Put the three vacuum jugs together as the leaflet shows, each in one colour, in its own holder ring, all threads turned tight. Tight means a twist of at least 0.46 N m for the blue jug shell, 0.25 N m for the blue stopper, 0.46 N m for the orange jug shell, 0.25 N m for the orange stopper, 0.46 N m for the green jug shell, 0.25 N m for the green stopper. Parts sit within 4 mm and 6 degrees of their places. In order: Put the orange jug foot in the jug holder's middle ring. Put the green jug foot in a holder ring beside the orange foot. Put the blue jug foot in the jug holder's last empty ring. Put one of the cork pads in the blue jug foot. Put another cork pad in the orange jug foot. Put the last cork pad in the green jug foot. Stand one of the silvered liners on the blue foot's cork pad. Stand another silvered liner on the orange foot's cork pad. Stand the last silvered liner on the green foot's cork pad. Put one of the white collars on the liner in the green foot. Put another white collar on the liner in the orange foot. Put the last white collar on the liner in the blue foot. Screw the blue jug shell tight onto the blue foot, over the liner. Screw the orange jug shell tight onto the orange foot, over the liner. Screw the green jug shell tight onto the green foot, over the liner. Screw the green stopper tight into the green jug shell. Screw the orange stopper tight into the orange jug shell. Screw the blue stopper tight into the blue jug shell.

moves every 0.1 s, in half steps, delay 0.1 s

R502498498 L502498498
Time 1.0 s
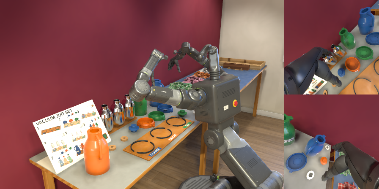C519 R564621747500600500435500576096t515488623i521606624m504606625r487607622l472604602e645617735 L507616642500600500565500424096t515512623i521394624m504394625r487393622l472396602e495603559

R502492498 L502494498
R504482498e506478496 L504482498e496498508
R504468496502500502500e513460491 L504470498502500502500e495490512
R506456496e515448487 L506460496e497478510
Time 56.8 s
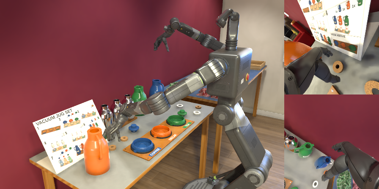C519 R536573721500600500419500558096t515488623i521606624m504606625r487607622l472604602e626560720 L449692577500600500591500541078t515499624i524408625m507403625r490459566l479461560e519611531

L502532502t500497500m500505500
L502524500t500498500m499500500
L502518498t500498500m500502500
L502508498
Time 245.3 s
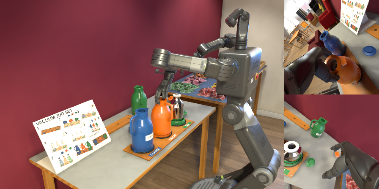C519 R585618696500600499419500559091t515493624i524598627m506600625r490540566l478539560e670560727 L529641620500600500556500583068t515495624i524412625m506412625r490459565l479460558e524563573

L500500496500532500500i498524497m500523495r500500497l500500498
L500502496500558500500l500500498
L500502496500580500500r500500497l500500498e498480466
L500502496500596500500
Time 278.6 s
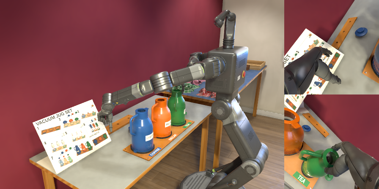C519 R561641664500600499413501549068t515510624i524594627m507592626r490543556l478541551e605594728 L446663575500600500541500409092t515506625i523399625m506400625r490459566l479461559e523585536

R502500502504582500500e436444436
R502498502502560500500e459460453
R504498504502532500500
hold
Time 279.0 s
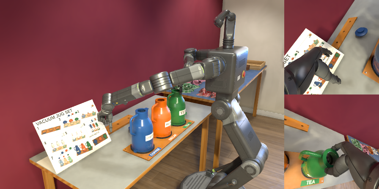C519 R560641663499600500454500589068t514510624i524594627m507591626r490543556l478541551e592583716 L446663575500600500541500409092t515506625i523399625m506400625r490459566l479461559e523585536

hold
hold
R500498504t504539491i499488501m499475496e494486494
R498498506t501519498i499495501m499488499e494478494
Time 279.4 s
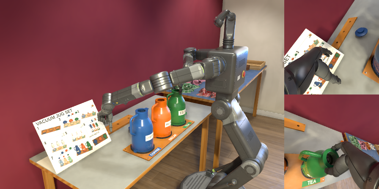C519 R560641663499600500458500591068t514510624i524594627m507591626r490543556l478541551e592583715 L446663575500600500541500409092t515506625i523399625m506400625r490459566l479461559e523585536

R498498506t501500500i500501500m500501500e494476494
R500498504502498500500t500499500i500502500e494474494
R502492502500484500500i500502500m500503500e498454494
R502486500500466498500t500501500i500502500m500503500e508442504
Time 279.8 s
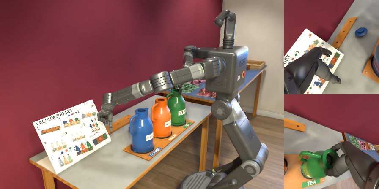C519 R560641664499600500458500591073t514505624i524595627m507592626r490543556l478541551e591578715 L446663575500600500541500409092t515506625i523399625m506400625r490459566l479461559e523585536

R502478502500446498500t500499500m500504500e523444523
R504474502500432498500t501491500i500505499m500509500r500498504l500500503e537462542
R504470502500424500500t500484499i500507498m500510500r500499503l500499503e549474551
R504470500500420500500t500486498i500507498m499507499r500498507l501498506
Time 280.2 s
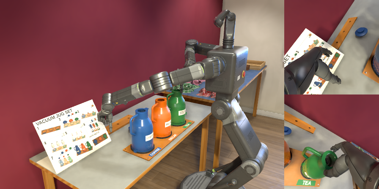C519 R559637664500600500430500572082t515501624i524598627m507597626r490542556l478541552e596568720 L446663575500600500541500409092t515506625i523399625m506400625r490459566l479461559e523585536

R504474500500414500500t500496499m499501499r500499504l500499503
R504478500500408500500t500503501i500503499m500497500l500500503
R504488500498400500500i500502499m500497500r500500502l500500502e586488562
R504494500498398500500e579488549
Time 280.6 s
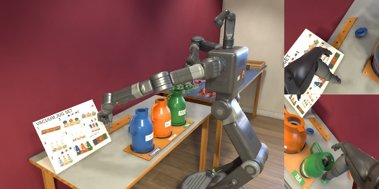C519 R560632664500600501402500519096t515490623i524605625m506602625r490540562l478540557e609564732 L446663575500600500541500409092t515506625i523399625m506400625r490459566l479461559e523585536

R502496500498406500500r500500502
R502498500498418500500t500501500r500500502l501500501
R502498500498426500500i500502499
R502498502498432500500i500501500
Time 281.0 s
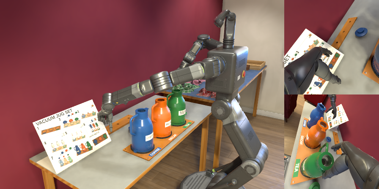C519 R560632664500600501411501454093t515493624i523602626m506600625r490540565l478540558e622561739 L446663575500600500541500409092t515506625i523399625m506400625r490459566l479461559e523585536

R500498502498436500500i501500500r500500501l500499501
R500498500498436500500i500500499e494552508
R502498498498428500500e485602509
R504502500500418500500e474620498
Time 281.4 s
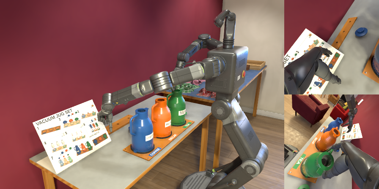C519 R559632664500600501441501419092t515493624i524601626m506600625r490540566l479539560e623563740 L446663575500600500541500409092t515506625i523399625m506400625r490459566l479461559e523585536

R504508502500414500500
R504516500500420500500
R502524498500430500500
R502532500500436500500
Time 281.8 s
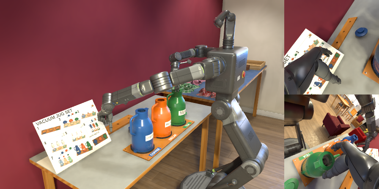C519 R560633664500600500495500400092t515493624i523601625m506600625r490540566l479539560e616582738 L446663575500600500541500409092t515506625i523399625m506400625r490459566l479461559e523585536

R502530502500444500500
R504526502500456502500e468514474
R504516500500470502500e479504483
R504508500500484500500
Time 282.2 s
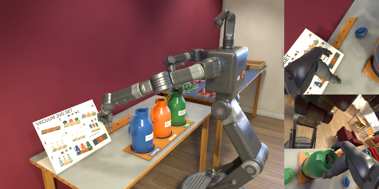C519 R559640664500600500534500406092t515493624i523601625m506600625r490540566l479539560e609588733 L446663575500600500541500409092t515506625i523399625m506400625r490459566l479461559e523585536

hold
R502498500
hold
hold
hold
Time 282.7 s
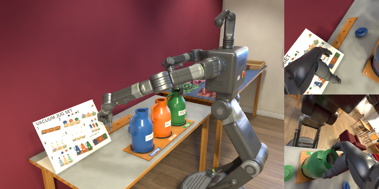C519 R560641664500600500541500409092t515493624i523601625m506600625r490540566l479539560e607588731 L446663575500600500541500409092t515506625i523399625m506400625r490459566l479461559e523585536

R502498502
hold
hold
R502500500
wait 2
Rt500502500i500497500m500498500
Rt500505500i500493500m500495500
Rt500505500
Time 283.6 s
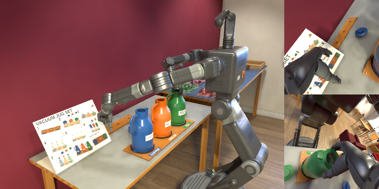C519 R559641664500600500541500409090t515495624i523599625m506599625r490540566l479539560e607588731 L446663575500600500541500409092t515506625i523399625m506400625r490459566l479461559e523585536

Rt500505500i500494500m500495500
Rt500505500i500493500m500495500
Rt500505500i500493500m500495500
Rt500505500i500499500m500495500
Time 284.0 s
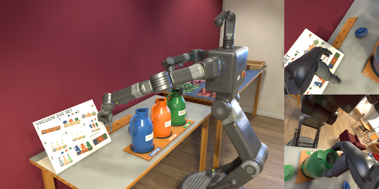C519 R559641664500600500541500409075t515501624i523591625m506593625r490540566l479539560e607588731 L446663575500600500541500409092t515506625i523399625m506400625r490459566l479461559e523585536

Rt500505500m500495500
Rt500505500m500499500
Ri500495501m500498500
Rt501521499i500486500m500489499r500500498l500501498
Rt502537494i499478499m500480497r500500497l501500497
R504498502500502500500t503545490i498475497m500477495l501500497
R504498502500518500500i498475498r500500497l501501497
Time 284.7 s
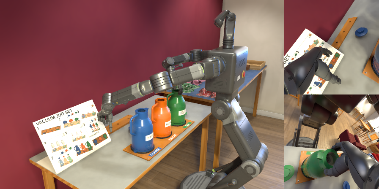C519 R559641664500600500541500409068t515507624i524589625m506589625r490540564l479539558e607588731 L446663575500600500541500409092t515506625i523399625m506400625r490459566l479461559e523585536

R504500502500540500500t504545489i498474497m500476495r500500497l501500497
R502500502500568502500l500500498
R502502502500588502500t507545489r500500497l500500498e558482540
R504502502500596502500
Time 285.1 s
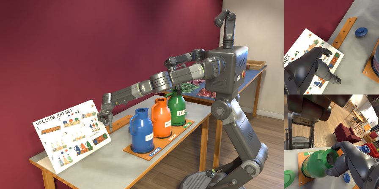C519 R559641664500600500516500401066t512507624i525588625m507589625r491540561l479539555e612588735 L446663575500600500541500409092t515506625i523399625m506400625r490459566l479461559e523585536

R502500502500592500500t507545489i497474497m499476495r500501497l500501498e542458527
R502500500500586500500e529452518
R502502500500578500500e517450511
R504502500500572502500r499501498l500501499
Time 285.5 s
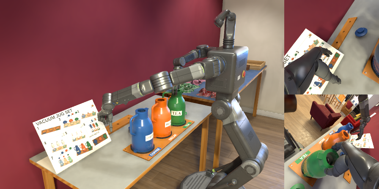C519 R559641664500600501454501411066t514507625i524588625m506589625r491541558l479540553e622580741 L446663575500600500541500409092t515506625i523399625m506400625r490459566l479461559e523585536

R504502500500570502500
R504502500500576500500
R502502500500580500500
R502502500500588502500t506545489r500502499l500501499e463536480
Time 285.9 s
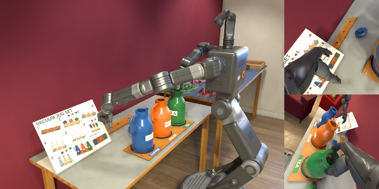C519 R560641664501600500416501446066t514507625i524588625m506589625r490542556l478541552e623578742 L446663575500600500541500409092t515506625i523399625m506400625r490459566l479461559e523585536

R502500500500598502500
R500500500502604502500
R500500500502606500500e412538434
R500500500502606500500e410528426
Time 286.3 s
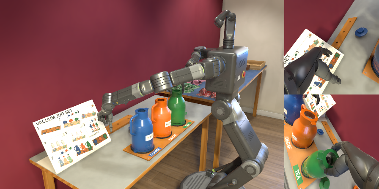C519 R560641664500600500400500510067t515506625i524588625m506588625r490543555l478542551e613585736 L446663575500600500541500409092t515506625i523399625m506400625r490459566l479461559e523585536

R500500500502606500500e409492418
R502500500502608500500e411452412
R502500502504606500500e423430415
R500500502504592500500e442432426
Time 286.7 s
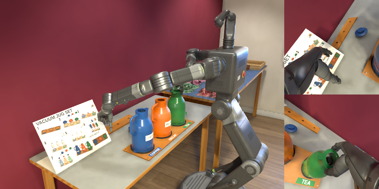C519 R560642664500600499434501575067t514506624i524588625m506588625r490543555l478542551e596584721 L446663575500600500541500409092t515506625i523399625m506400625r490459566l479461559e523585536

R500500502502574500500e461452443
R502500502502548500500t508547489m500478496
R502498502502522498500
R502498502502506498500
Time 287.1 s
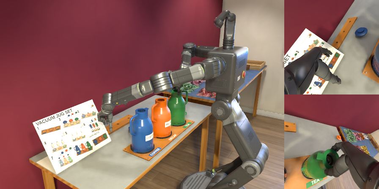C519 R560642664499600500481500598067t514506624i524587625m506588625r490543555l478542551e588574711 L446663575500600500541500409092t515506625i523399625m506400625r490459566l479461559e523585536

hold
R502500502
Rt504534495i498483499m500485498
R500498502t501510500i499495500m500495500
R500496502t500499500i500501500m500501500
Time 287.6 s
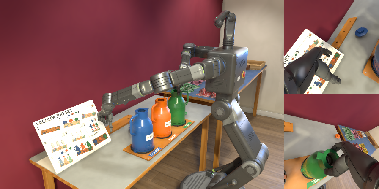C519 R560642664500600500483500599067t515506625i524588625m506588625r490543555l478542551e588575710 L446663575500600500541500409092t515506625i523399625m506400625r490459566l479461559e523585536

Rt500499500i500501500m500501500
R502494502500496500500t501499500i500502500m500502500
R502490500500482500500t501499500i500503500m500502500e500462494
R504486500500464500500t501495500i500506500m500506500r500499502l500499501e508446504
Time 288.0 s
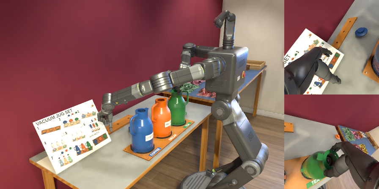C519 R559641664500600500481500598073t515502624i524589625m506590626r490543555l478542551e588574710 L446663575500600500541500409092t515506625i523399625m506400625r490459566l479461559e523585536

R504478500500444500500t500490499i500510500m500511500r500498504l500499503e517446515
R506474502500432500500t500490500i500510500m501511500r500496505l500498503e528458530
R504470502500426500500t500495500i500505500m501506500r500498506l501498506e537466542
R504470500500422500500m500501499l501499504e545480551
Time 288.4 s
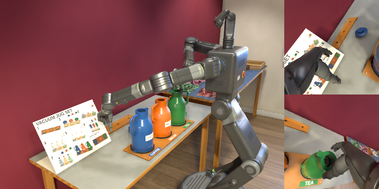C519 R559637664500600500443500582094t515492624i524601625m506601626r490540560l478540554e592564714 L446663575500600500541500409092t515506625i523399625m506400625r490459566l479461559e523585536

R502474500500416500500t500502500e556484562
R502480500500410500500m500499500r500500502l500500502e568480566
R504490500498402500500t500501500r500500502e580484567
R504496500498396500500r500500502
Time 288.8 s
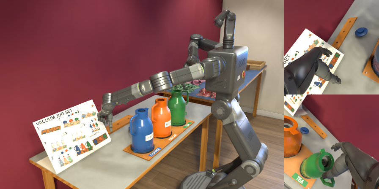C519 R559632664500600501406500534092t515493624i524601625m506601625r490540564l478540558e603560726 L446663575500600500541500409092t515506625i523399625m506400625r490459566l479461559e523585536

R504498502498396500500r500500502l501500501
R502498502500402500500r500500501e562486536
R502498502498416500500
R500498500498432500500e520468501
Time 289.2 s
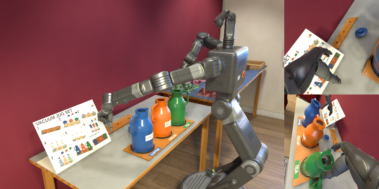C519 R560632664500600501407501463092t515493624i524601625m506600625r490540566l479539559e619558737 L446663575500600500541500409092t515506625i523399625m506400625r490459566l479461559e523585536

R502498500498442500500
R500498500498444500500
R500498502498444500500e501534512
R502500502500442502500e500584524
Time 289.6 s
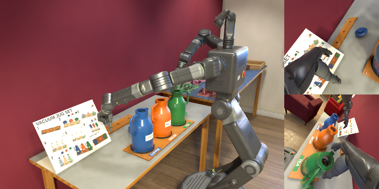C519 R559632664500600501430501428092t515493624i524601625m506600625r490540566l479539559e622552737 L446663575500600500541500409092t515506625i523399625m506400625r490459566l479461559e523585536

R504502502498442500500e497602522
R504508502498440500500e485600509
R504518500500436500500e476586497
R504526498500436500500
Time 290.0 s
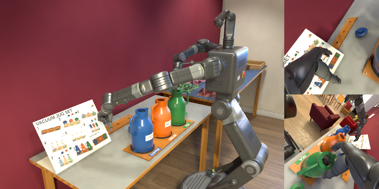C519 R559634664500600500465500406092t515493624i524601625m506600625r490540566l479539559e621570741 L446663575500600500541500409092t515506625i523399625m506400625r490459566l479461559e523585536

R502530498500438502500
R502532500500444502500
R502524500500456500500
R504514500500470500500
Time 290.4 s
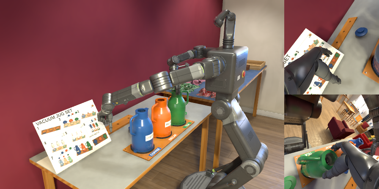C519 R559640664500600500506500400092t515493624i524601625m506600625r490540566l479539559e615582737 L446663575500600500541500409092t515506625i523399625m506400625r490459566l479461559e523585536

R504506500
hold
hold
Rt500506500i500495500m500495500
hold
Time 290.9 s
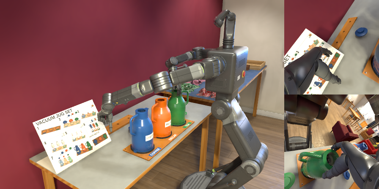C519 R560641664500600500516500401092t515493624i524601625m506600625r490540566l479539559e612584735 L446663575500600500541500409092t515506625i523399625m506400625r490459566l479461559e523585536

Rt500506500i500495500m500495500
Rt500506500i500495500m500495500
Rt500506500i500495500m500495500
Rt500506500i500495500m500495500
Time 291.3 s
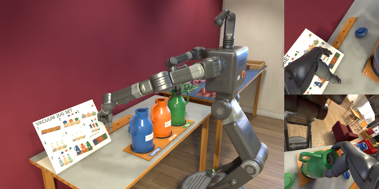C519 R559641664500600500516500401078t515501624i524594625m506594625r490540566l479539559e612584735 L446663575500600500541500409092t515506625i523399625m506400625r490459566l479461559e523585536

Rt500505500i500495500m500495500
Rt500501500i500499500m500499500
Rt500516500i500493501m500493500r500500499l500500499
R502498502t502533496i499485500m500485498r500500497l500500497
Rt503547490i498477499m500477496
Ri498477498r500500497
R504500500500510500500t503545489i498475498m500476495r500500497l501501498e502490502
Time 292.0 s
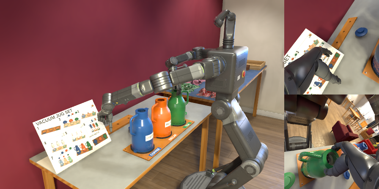C519 R559641664500600500516500401067t515508625i524590626m506590625r490540564l479540557e612584735 L446663575500600500541500409092t515506625i523399625m506400625r490459566l479461559e523585536

R504500500502534500500l501501498
R502502500500558500500r500500497l500501498
R502502500500572500500e539470524
R502502502500580502500t506545488r500501497l500500498e535446520
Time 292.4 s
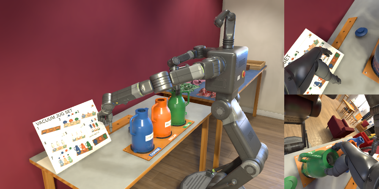C519 R559642664500600500494500400067t514508625i525589626m507590625r490540560l479541554e616582738 L446663575500600500541500409092t515506625i523399625m506400625r490459566l479461559e523585536

R502502502500578502500
R502502502500570500500r500501498l500501498
R502502500500562500500e498450494
R502502500500562500500
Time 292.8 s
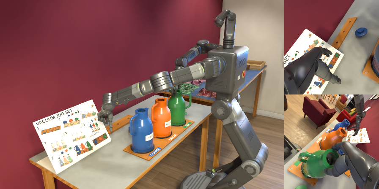C519 R560642664500600500444500417067t515508624i525589626m507590625r490541558l479541552e621572741 L446663575500600500541500409092t515506625i523399625m506400625r490459566l479461559e523585536

R502502500502568500500m499477496r499501499l500500499
R502502500502574500500
R502502502502578502500
R500502502500592502500r500502499e457546477
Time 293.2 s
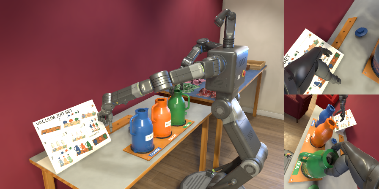C519 R560642664501600500413501451067t515507624i524589626m506589625r490542556l478542551e621571741 L446663575500600500541500409092t515506625i523399625m506400625r490459566l479461559e522585537

R500502502500606500500
R500502502502614500500
R500502502502614500500e405536424
R500502502502612500500e409528418
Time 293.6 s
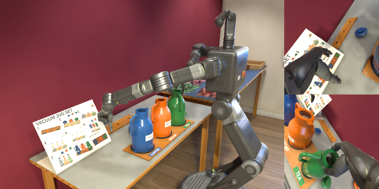C519 R560642664500600499402500519067t515507624i524589626m506589625r490543556l478542551e610580734 L446663575500600500541500409092t515506625i523399625m506400625r490459566l479461559e523585536

R500502502502608500500e415496415
R502500504504586498500e434470428
R502500506504562498500t512546489e455456447
R504500506502536498500t516546489
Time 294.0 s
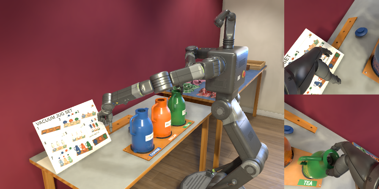C519 R559642663499600499438500578066t507507624i526587626m507589625r490543556l478542551e594580719 L446663574500600500541500409092t515506625i523399625m506400625r490459566l479461559e523585536

Rt519546489
hold
Rt520547488i494478497
hold
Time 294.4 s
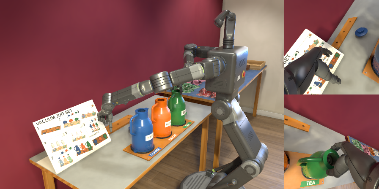C519 R559642663499600499449500586066t508507624i527587626m507589625r490543556l478542551e592577716 L446663575500600500541500409092t515506625i523399625m506400625r490459566l479461559e523585536

R502500504502512498500t520547488e491494487
R502500504502522498500e485484479
R502500504502524500500t520547487e485482479
hold
